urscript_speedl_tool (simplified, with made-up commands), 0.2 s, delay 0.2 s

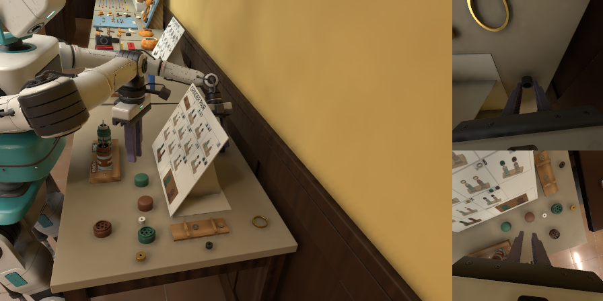R -202 514 795, 0 100 0, -22 0 -98, 22. L 57 659 1146, 26 81 -53, 89 0 45, 30. Base. Camera 693, 6 51 86, 99 -11 0

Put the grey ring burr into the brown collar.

right: speedl(in_tool([0.208, 0.081, 0.099, 0.00, 0.00, 0.00]), a=5)
right: rq_move(185)
left: speedl(in_tool([0.040, -0.149, -0.221, 0.20, -0.01, 0.25]), a=5)
left: rq_move(206)
set_base([0.000, 0.000, 0.00])
